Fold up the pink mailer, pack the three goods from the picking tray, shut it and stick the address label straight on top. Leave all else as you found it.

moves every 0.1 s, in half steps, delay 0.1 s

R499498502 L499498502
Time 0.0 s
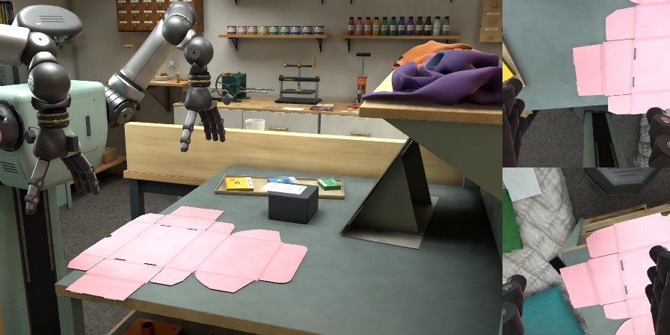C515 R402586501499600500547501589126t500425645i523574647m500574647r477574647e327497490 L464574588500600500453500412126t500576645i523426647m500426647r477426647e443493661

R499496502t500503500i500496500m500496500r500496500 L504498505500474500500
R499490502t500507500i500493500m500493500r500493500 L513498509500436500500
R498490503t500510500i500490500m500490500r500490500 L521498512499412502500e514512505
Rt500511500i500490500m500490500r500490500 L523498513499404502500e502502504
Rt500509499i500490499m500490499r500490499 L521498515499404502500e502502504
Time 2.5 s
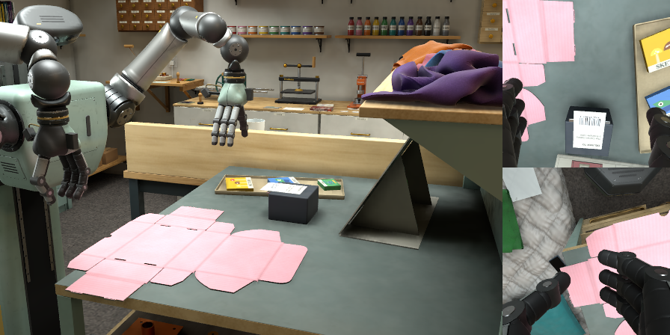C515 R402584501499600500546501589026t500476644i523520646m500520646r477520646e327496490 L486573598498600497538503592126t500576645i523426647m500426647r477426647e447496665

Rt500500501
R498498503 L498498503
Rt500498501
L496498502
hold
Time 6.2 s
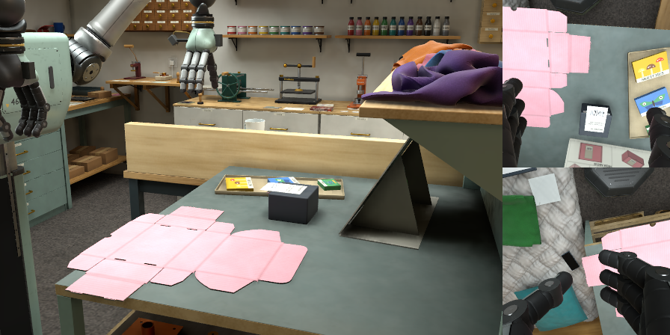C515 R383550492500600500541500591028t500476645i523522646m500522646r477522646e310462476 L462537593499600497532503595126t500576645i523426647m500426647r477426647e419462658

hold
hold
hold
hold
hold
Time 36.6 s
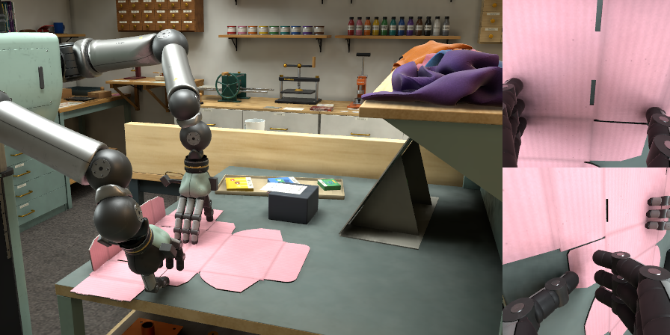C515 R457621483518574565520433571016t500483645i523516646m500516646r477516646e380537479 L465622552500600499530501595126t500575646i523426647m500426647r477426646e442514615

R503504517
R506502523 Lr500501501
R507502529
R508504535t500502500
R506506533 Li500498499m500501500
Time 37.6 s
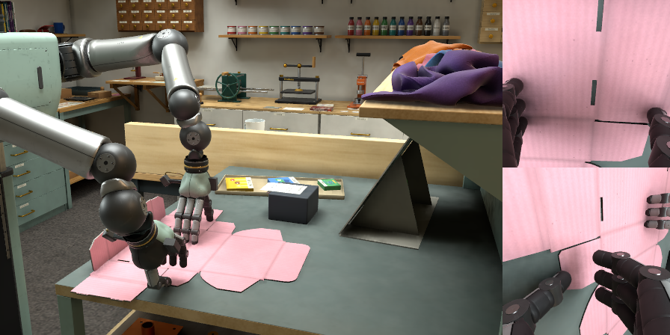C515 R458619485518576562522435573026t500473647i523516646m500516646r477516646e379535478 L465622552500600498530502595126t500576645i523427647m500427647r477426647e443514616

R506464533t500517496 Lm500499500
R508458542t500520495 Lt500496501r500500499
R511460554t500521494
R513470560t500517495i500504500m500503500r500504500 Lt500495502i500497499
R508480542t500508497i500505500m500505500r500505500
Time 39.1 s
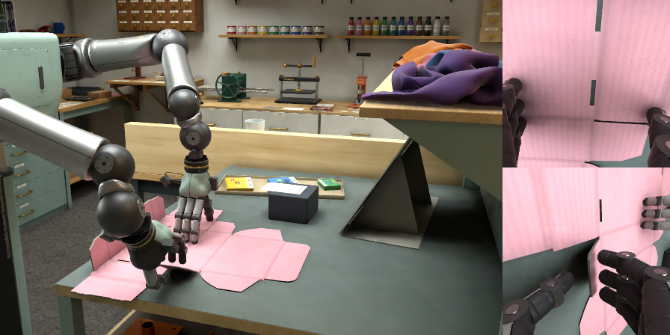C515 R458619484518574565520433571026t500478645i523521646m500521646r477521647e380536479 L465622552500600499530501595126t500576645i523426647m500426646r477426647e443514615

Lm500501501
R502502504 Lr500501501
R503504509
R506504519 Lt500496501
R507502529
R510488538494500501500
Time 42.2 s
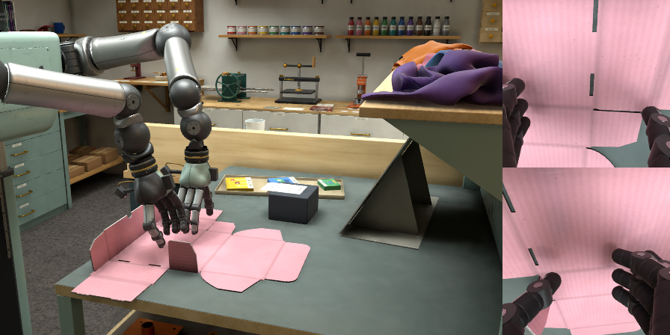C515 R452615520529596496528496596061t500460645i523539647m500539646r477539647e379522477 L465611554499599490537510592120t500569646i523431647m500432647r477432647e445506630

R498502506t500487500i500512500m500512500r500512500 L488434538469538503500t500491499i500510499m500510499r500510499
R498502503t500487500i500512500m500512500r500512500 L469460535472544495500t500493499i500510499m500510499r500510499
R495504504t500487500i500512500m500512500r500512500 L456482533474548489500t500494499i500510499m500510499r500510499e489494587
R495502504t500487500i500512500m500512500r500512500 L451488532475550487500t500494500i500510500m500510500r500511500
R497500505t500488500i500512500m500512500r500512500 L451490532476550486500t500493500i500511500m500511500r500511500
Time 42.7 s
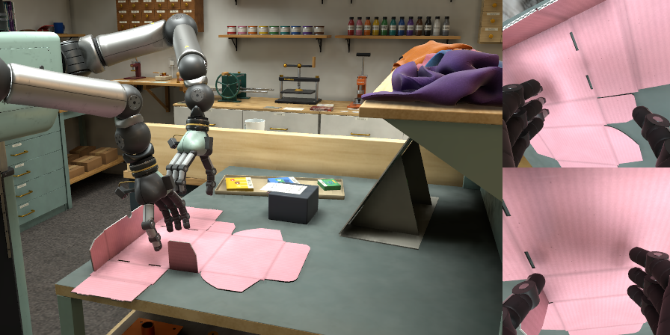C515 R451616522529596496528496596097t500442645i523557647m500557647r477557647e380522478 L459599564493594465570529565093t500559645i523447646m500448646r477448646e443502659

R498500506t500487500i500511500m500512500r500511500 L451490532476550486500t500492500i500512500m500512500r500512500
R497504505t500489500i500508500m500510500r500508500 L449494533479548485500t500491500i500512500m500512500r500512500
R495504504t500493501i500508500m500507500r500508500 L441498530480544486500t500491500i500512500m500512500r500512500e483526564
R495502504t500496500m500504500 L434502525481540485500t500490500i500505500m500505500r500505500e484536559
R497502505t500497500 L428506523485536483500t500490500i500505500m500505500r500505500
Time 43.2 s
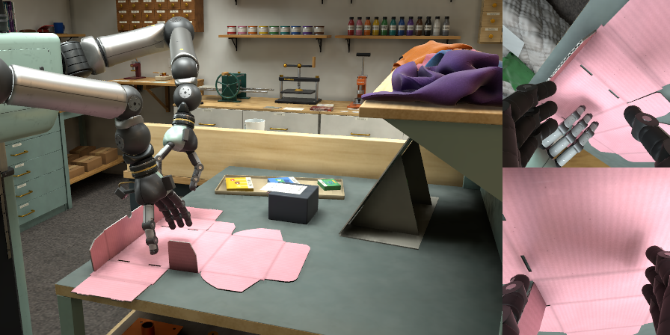C515 R451616523529596496528496596126t500427646i523573647m500573647r477573647e380523478 L445597572487586451594527522066t500548645i523464646m500464646r477465646e438507678

L425506521486534481500t500490500i500504500m500503500
R496502502 L425508521486532481500t500490500
R496502502 L425510521485532483500t500495499i500503500m500503500r500503500e480534547
R495502504 L425508521487532484500t500485497i500509499m500509499r500509499e480540540
R497500505 L430510520487530484500t500498500i500501500m500501500r500501500e481530535
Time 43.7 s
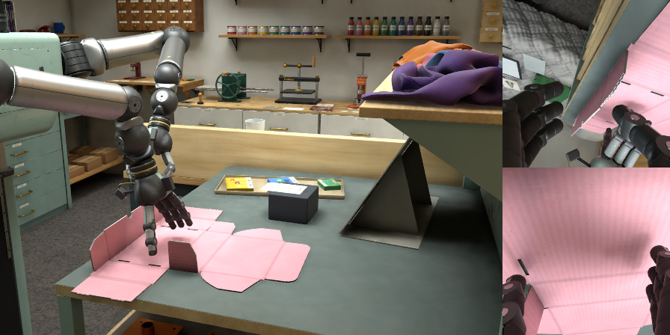C515 R451617524529596496528496596126t500424645i523574647m500574647r477574647e380523479 L425599578485581444599510488050t500536645i523468646m500468646r477469646e432515691

R497500505 L440516517487526487500t500497500i500501500m500501500r500501500
R496502502 L455526513490518490500t500503501i500496500m500496500r500496500
R496502502 L472536505492506497500i500497500m500497500r500497500e494538513
R496502502 L484536501e498540506
R497502505 L496522499499500502500e502524501
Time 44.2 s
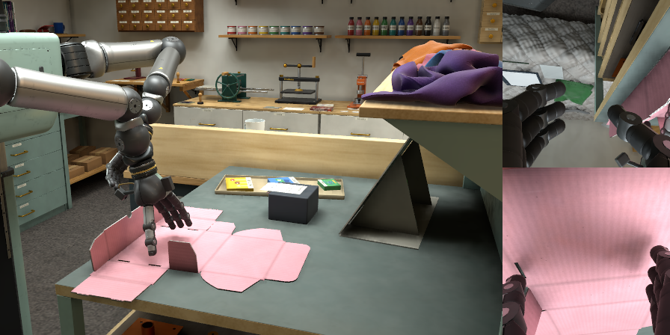C515 R450617526529596496528496596126t500424645i523574647m500574647r477574647e381524480 L413606582483577439596500472047t500533645i523469646m500469646r477469646e429523696

L498512499e504508498
R495500504 L498508499e505500493
R495502504e504498505 L498508499
R497500505 L498508499
R497500505 L498508499
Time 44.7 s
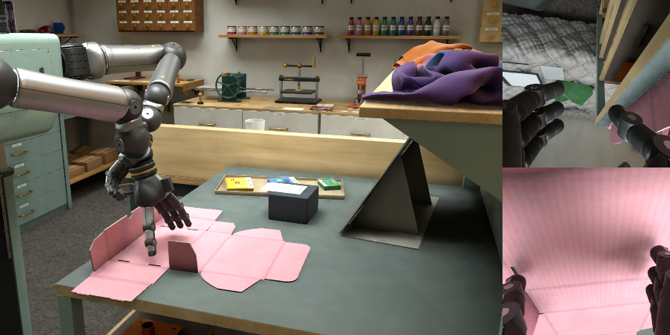C515 R450618527529596496528496596126t500424645i523574647m500574647r477574647e382523480 L413609581482577438596500472048t500533645i523468646m500468646r477469646e429524696

R495502504 L498510499
R496500502 L498508499
R496500502 L498508499
R495502504 L499508497
R497502505 L499508497
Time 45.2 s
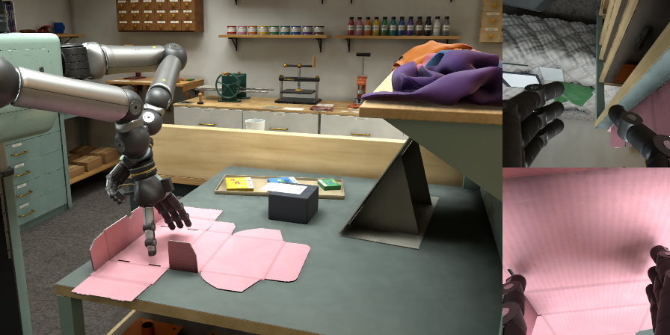C515 R449619528529596496528496596126t500424645i523574647m500574647r477574647e382524481 L413612581482577438596500472048t500533645i523468646m500468646r477469646e430526695

R498506503 L498508499
R497514501 L498510499
R497520498 L498510499
R497524498 L498508499
R498518499 L497506498
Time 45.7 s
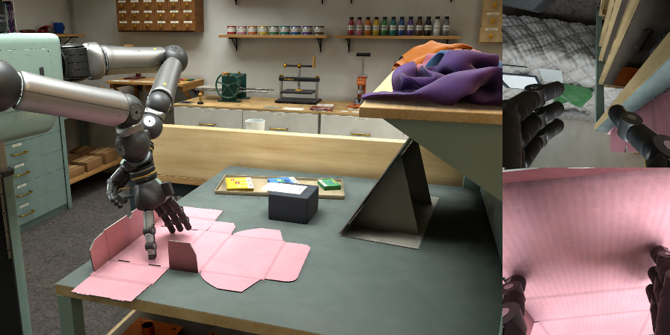C515 R449622529529596496528496596126t500424645i523575647m500574647r477574647e382526481 L414615581482577438596500472048t500533645i523468646m500468646r477469646e431527694

R496516499t500501500
Ri500498500
hold
Rt500502500
L513500492
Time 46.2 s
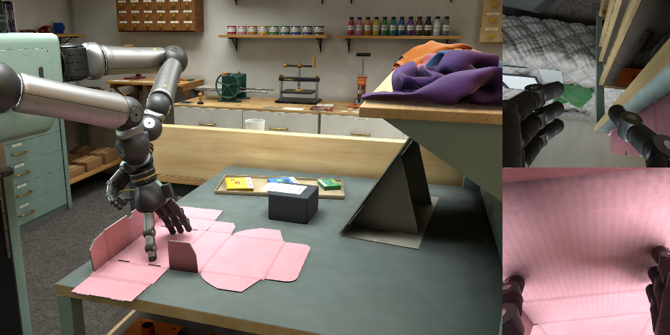C515 R450622529529596496528496596126t500423644i523575646m500574647r477574647e382526481 L414615581482577438596500472048t500533645i523468646m500468646r477469646e431527694

Rt500503501i500497501 L539506478
L562506477500498500500
Rt500504502 L569500491
Ri500496502 L567494498
Rt500505502 L565490486e515486479
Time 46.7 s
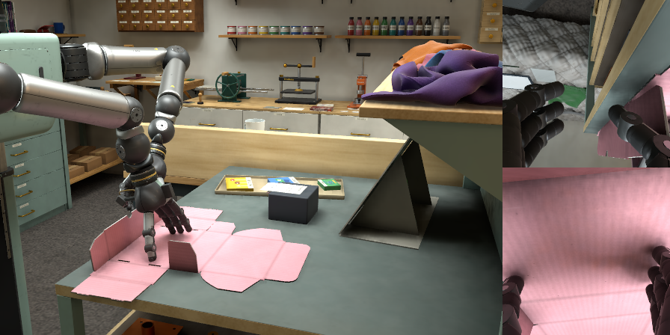C515 R450622529529596496528496596126t500423644i523575645m500574647r477574647e383526481 L427616578482577438596501473048t500533645i523468646m500468646r477469646e434527690

L557490464t500499500i500501500e527488460
L545492446e531492444
Rt500505503i500495503 L526494438t500498500i500502500m500502500r500502500
Rt500506503 L509496438t500497500
L492500448t500493499i500504500m500504500r500504500
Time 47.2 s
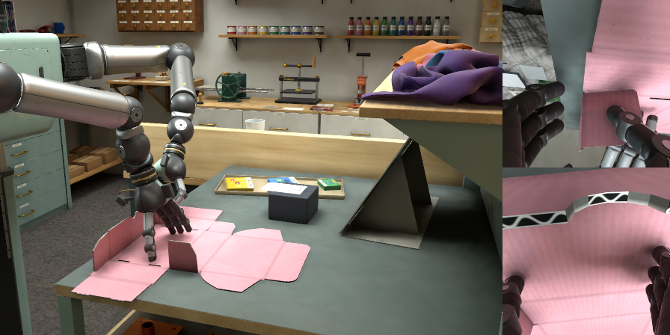C515 R450622529529596496528496596126t500423644i523575646m500574647r477574647e382526481 L438615566482577438596501473044t500531645i523469646m500469646r477469646e441525677

R496516499498500499500i500494502 L487502459t500488497i500506499m500507499r500507499
L486502471i500506499
Rt500506502 L484504477t500491498i500506499m500506499r500506499
L485504483t500500501i500501500m500501500r500501500
Ri500493503 L485504487t500501502i500502501m500501501r500501501
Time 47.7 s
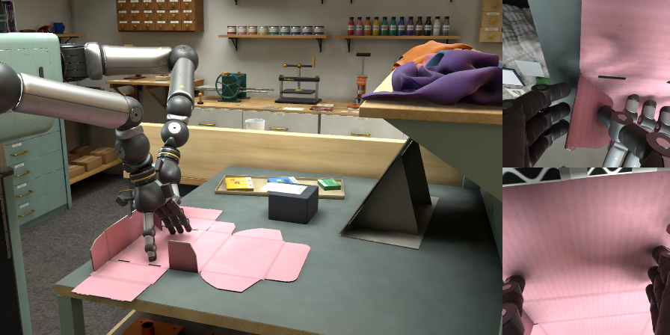C515 R449622529529596496528496596126t500423644i523576646m500574647r477574647e382526481 L435615557482577438596500473026t500519642i523476645m500476645r477477645e443526670

Rt500507503i500492503 L488502492m500501501r500501501
L495498494t500500501m500502500r500502500
L499496494t500498500i500502500m500503500r500503500
Ri500491503 L501496496t500497500i500502500
L501496496i500503500m500502500r500503500
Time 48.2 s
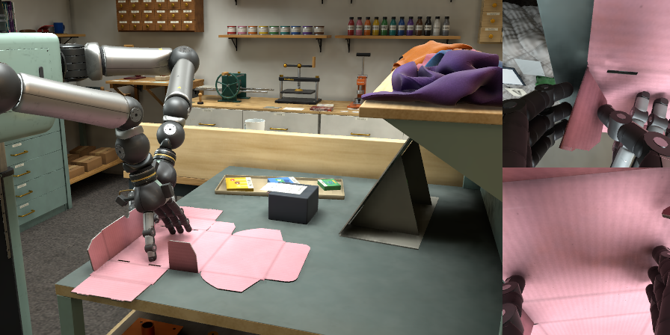C515 R449622529529596496528496596126t500423645i523576646m500574647r477574647e382526481 L433615555482577438596501473025t500521644i523478646m500478646r477478646e444527668

Rt500508503 Lt500496499i500503499m500503499r500504499
Ri500490504 Lt500496499i500503499r500505499
Lt500496499m500503500
Li500502500
Rt500508503i500489504 Lt500496499i500502500m500502500r500504499
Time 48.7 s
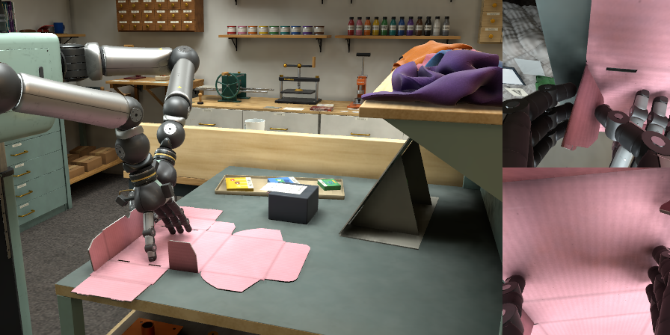C515 R449622529529596495528496596126t500424645i523576646m500574647r477574647e382526481 L434615555482577438596500473019t500518644i523481645m500481646r477480646e444526668

Lt500496499i500502500m500502500r500504499
Ri500488504 Lt500496499i500502500m500502500r500505499
Rt500509504 Lt500496499i500502500m500503500
Lt500496499i500502500r500505499
Ri500488504 Lr500503500
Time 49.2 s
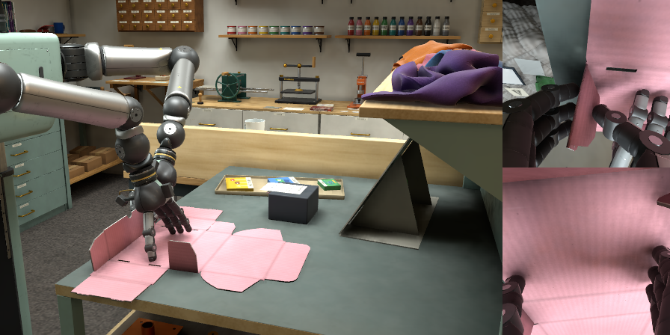C515 R449622529529596496528496596126t500423645i523575646m500574647r477574647e382526481 L434615555482577438596500473014t500515643i523484645m500484646r477482646e444526668

Ri500487504 L503500499t500499500i500499500m500499500r500501500
L507500497t500502500r500498500
Rt500510503 L507502497i500498500m500498500
L508498498t500503500i500498500m500498500r500498500
Ri500486505 L508478506t500503500i500498500r500498500e498482506
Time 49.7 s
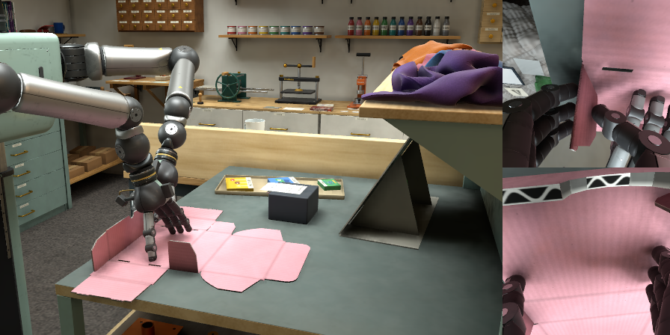C515 R450622529529596496528496596126t500423645i523575646m500574647r477574647e382526481 L435615555482577438596501473016t500516643i523482646m500482646r477481646e444526668

L513454513500498500500t500504501i500497500m500497500r500497500e494470520
L522442525501490506500t500505500i500497499m500497499r500496499e487468533
Ri500485505 L532444534505482513500m500497499
Rt500511504 L545446548512468525500t500503500i500499499r500499500
Ri500484505 L559452552515454535500t500501501i500498501m500499500r500500501
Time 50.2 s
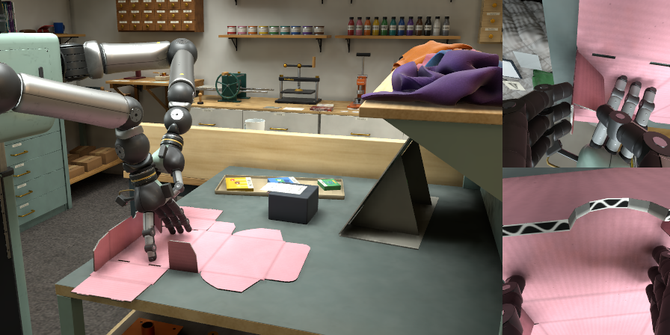C515 R449622529529596495528496596126t500424644i523576646m500574647r477574647e382526481 L441603561483577439598508483027t500521643i523477645m500476646r477476645e440519677

L558478535514450539500t500498501r500504501
L556504514510452538500t500498501m500498501
Ri500484505 L554518503510452538500t500497501r500504501
L553516500510452538500t500497500r500505500e511512481
Ri500483505 L552516502508450537500t500499500i500501500m500501500r500501500e508512481
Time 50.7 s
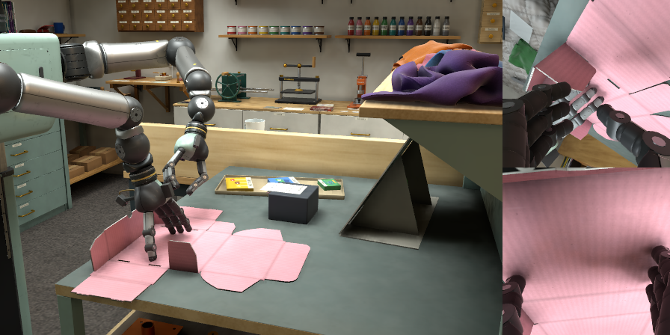C515 R450622529529596496528496596126t500424644i523575646m500574647r477574647e382526481 L457601568483578440586542529028t500520645i523475647m500475647r477480647e440521677

L552518502508450537500t500494498i500505499m500504499r500503499
L552518502508450537500t500499500i500503500m500503500r500502500
Ri500483506 L553516500508452537500i500505500m500505500
Rt500512505 L554522503507454536500i500504500
L553530505506460531500i500505500m500504500
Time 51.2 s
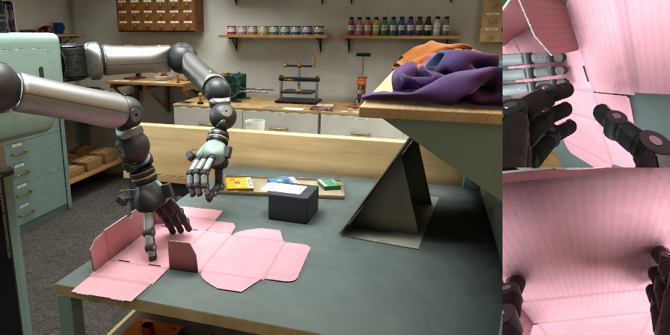C515 R450622529529596496528496596126t500424645i523575646m500574647r477574647e382526481 L472606568482577438544562564021t500517644i523479646m500478646r477483647e442526672

L551544511503470524500i500504500m500504500
Ri500482505 L547552513499482516500t500498500i500501500m500501500r500502500
L528538509497490508500t500492498i500502499m500503499r500505499
Rt500511504 Lt500500501i500501500m500502500r500500499
L500500500r500499500
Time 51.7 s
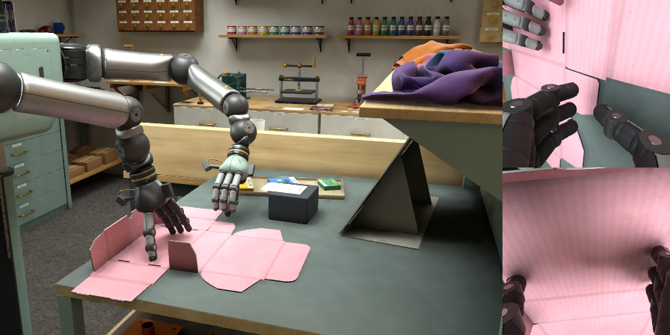C515 R450622529529596496528496596126t500424645i523574647m500574647r477574647e382526481 L483616570482574435519567571014t500514644i523484646m500483646r477486646e443533668

Lt500504501
hold
R497524498 L497508498
R497528498i500482505 L495516497
R497530498 L496522495501502498500
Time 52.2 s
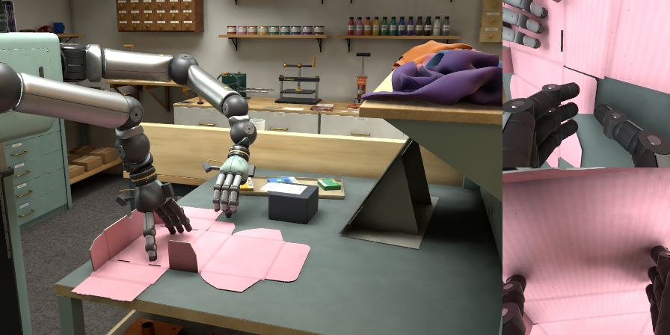C515 R450622529529596496528496596126t500424645i523574647m500574647r477574647e382526481 L482617571482574435520567571016t500518645i523484646m500484646r477485646e444534668

Rt500512503 L498522496
L499514497
L498508499502500501500
Lt500504502
Lt500505502
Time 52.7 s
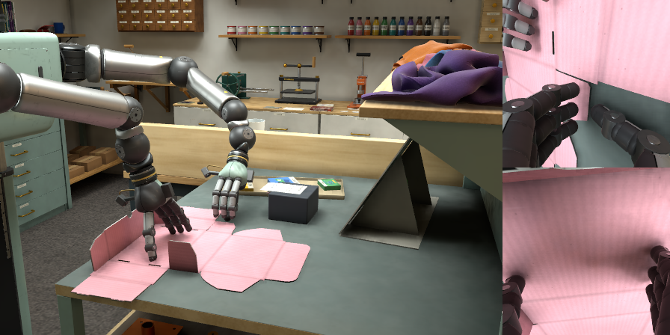C515 R450622529529596496527496596126t500423644i523574646m500574647r477574647e382527481 L482620570482575436521567572013t500514643i523484646m500484646r477485646e444535666

Rt500513505 Lt500506502
L498502496t500507503
L498500496t500508503
Rt500514505 L497504491t500508503
L496510485
L494512481t500508502
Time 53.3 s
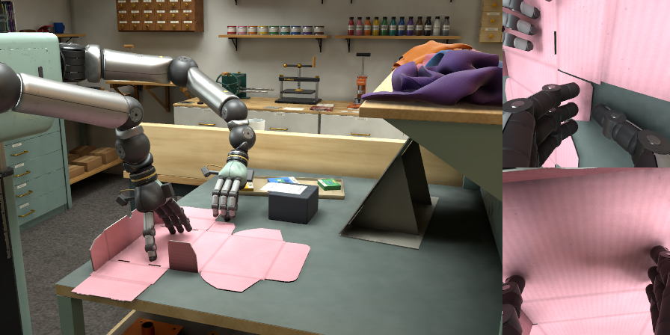C515 R450622529529596496527496596126t500423644i523574646m500574647r477574647e382527481 L482619569482575436521567572014t500515644i523484646m500484646r477485646e444535666

L493510478t500509503
Rt500514506 L493510475e505500482
L491510477t500510503
Rt500515506 L491510477t500510504
Lt500509504
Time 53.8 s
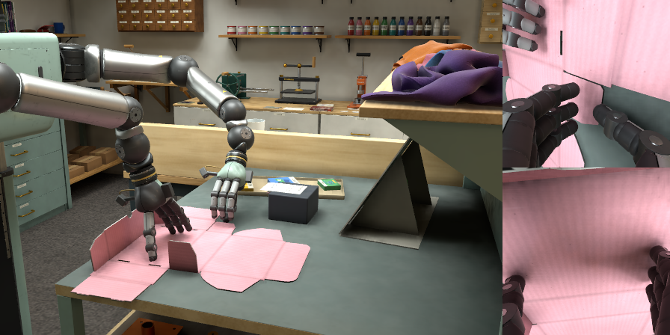C515 R450622529529596496527495596126t500423645i523573647m500574647r477574647e382527481 L481619566483575436520566572016t500518644i523484646m500484646r477485646e445534663

L492506483t500509504
L492498483
Rt500516505 L492490483t500507503
Ri500483506 L492482483t500504502
L492470480t500500501
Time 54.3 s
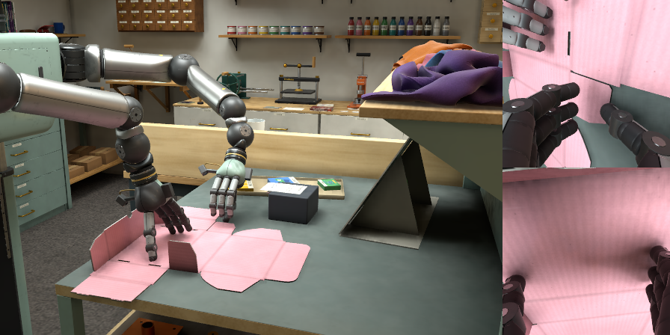C515 R450622529529596496528496596126t500424645i523574646m500574647r477574647e382527481 L481616565482576437520566573026t500528648i523484646m500484646r477485646e445532663

R495530497 L491460474t500495499
L489458463t500489498
L488462458t500488497i500497500m500497500r500496500
L490464469t500487496i500495500m500495500r500494500
Ri500482505 L492476490t500485495
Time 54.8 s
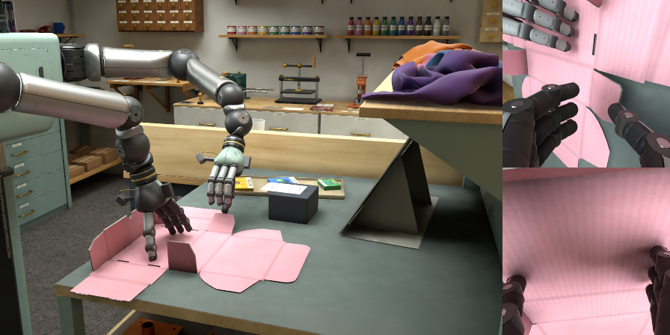C515 R450622529529596496528496596126t500424645i523574647m500574647r477574647e382527481 L480606560483576437521565573031t500530647i523482646m500482646r477482646e445528662

L502510521t500487496
Rt500515504 L513540548t500494497
Ri500482505 L513560545t500501500
Rt500514504 L508562527
L503542509t500504501
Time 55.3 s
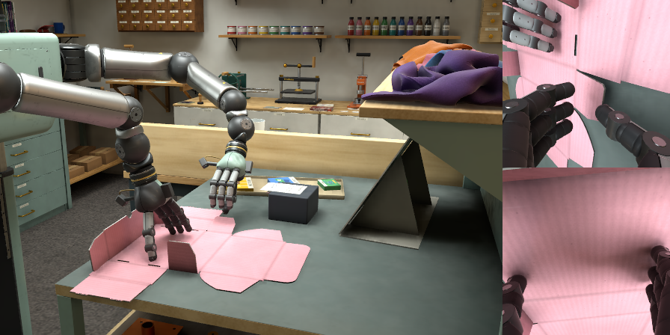C515 R450622529529596496528496596126t500425645i523574647m500574647r477574647e382527481 L481616568482575436521566572024t500520644i523479646m500479646r477479647e444533666

Le501500496
Rt500514505
Ri500481505
hold
L502504494
L502506487
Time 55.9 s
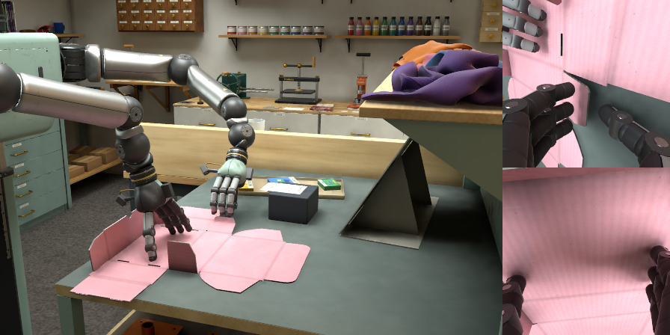C515 R450622529529596496528496596126t500424645i523574647m500574647r477574647e382527481 L481618568482575436521567572026t500523644i523479646m500479646r477479647e444533666

L498504474
L492498465t500501501
Ri500482505 L489476456509500497500
L488454450521500495500
L486452439525500493500
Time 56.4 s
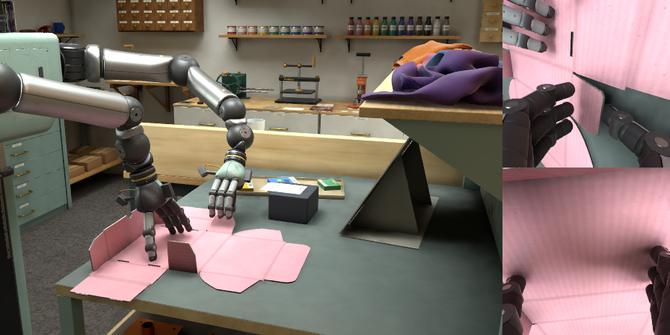C515 R450622529529596496528496596126t500424645i523574647m500574647r477574647e382527481 L480615560483578439522563575027t500524645i523479646m500479646r477479647e446530658

L482468432527500492500t500499500
L481492429530500492500
L482512427530500492500
L485534437529500493500t500498499e493490376
Rt500515506 L488548450526500494500
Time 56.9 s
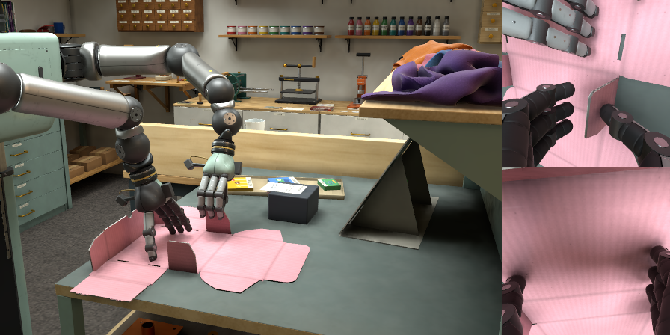C515 R450622529529596496528496596126t500424645i523574646m500574647r477574647e383526482 L475612543489592462525540588027t500524645i523479646m500479646r477479647e447523630

L493542471516500494500
L495528489
L501514498
L500508500t500501501
L503484509499500502500t500502502
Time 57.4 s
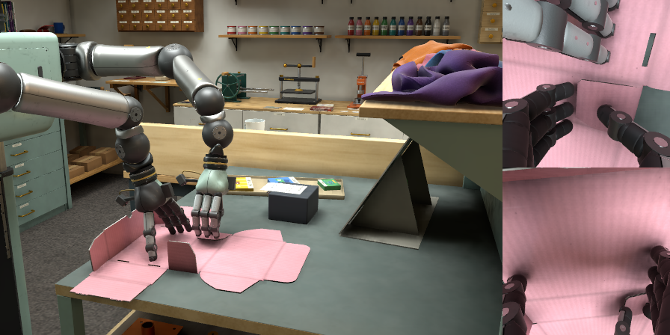C515 R450622529529595495528496596126t500425646i523574646m500574647r477574647e383526482 L474618539492595471526530592024t500520643i523479646m500479646r477479647e445524621

Rt500514504 L507462522t500502502i500501500m500501500r500502500
Ri500482506 L513466531505502506500t500498501i500504500m500504500r500505500
L514488536513504513500t500495500
L516502533516504516500t500495500i500504500m500504500r500505500
L519504532514504515500t500495500i500505500m500504500r500505500
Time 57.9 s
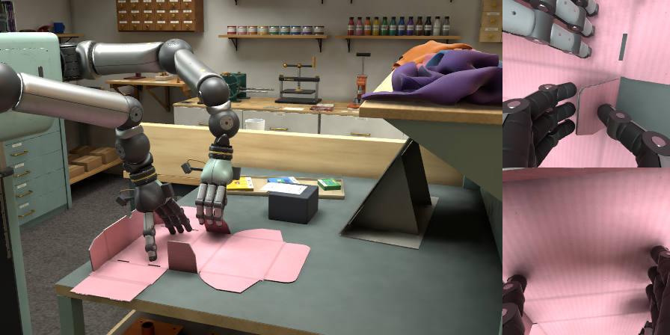C515 R450622529529596495528496596126t500425645i523574647m500574647r477574647e383526482 L477613546486596477526526593020t500519645i523482646m500482646r477483647e444520619

L520504528512504511500t500495500m500504500r500505500
Rt500513504 L519502522509502508500t500495500i500505500m500504500r500505500
Lt500495500i500505500m500505500r500505500
L503500502t500495500i500505500m500505500r500505500
Lt500495500i500505500m500505500r500505500
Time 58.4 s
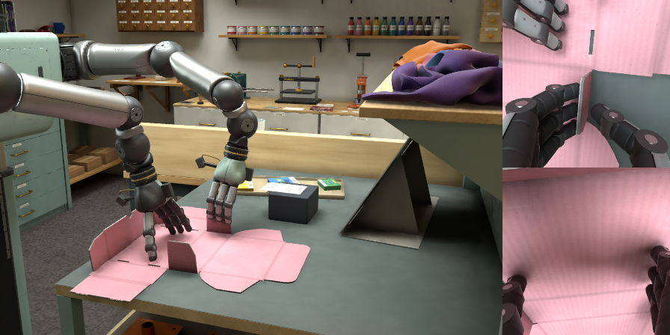C515 R450622529529596495528496596126t500425645i523574647m500574647r477574647e383526482 L480614551478596485526521594008t500513645i523488647m500488646r477489647e441522610

Lt500495500i500505500m500505500r500505500
Rt500513504 Lt500495500i500505500m500505500r500505500
Ri500481505 Lt500500499i500501500m500505500r500500499
Lt500495497i500502499m500501499r500503498
Lt500490495i500504498m500503498r500505497
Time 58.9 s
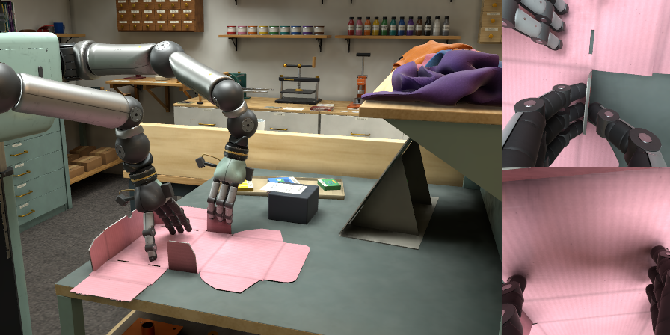C515 R450622529529596496528496596126t500425645i523574647m500574647r477574647e383526482 L480614551478596485526521594000t500511646i523492647m500493647r477492647e441522610

Lt500485493i500506497m500504497r500507497
Rt500513505 Lt500487494m500505497
L502502501r500507497
Li500506497
hold
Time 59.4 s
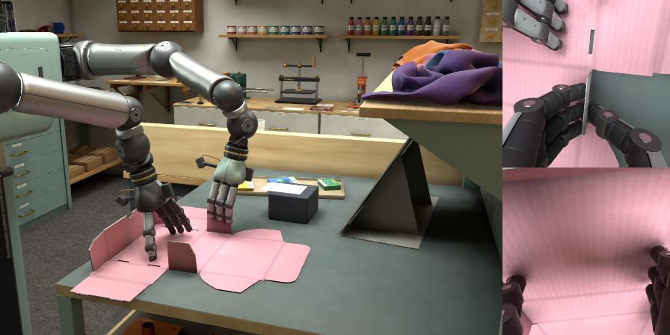C515 R450622529529596496528496596126t500424645i523574647m500574647r477574647e383526482 L481614551478596485526521594000t500509645i523493646m500493646r477493646e441522610

hold
L485496507498498492500
Ri500481506 L469486510496496481500
Rt500513504 L457482514494496477500
L449484514494496477500e514478590
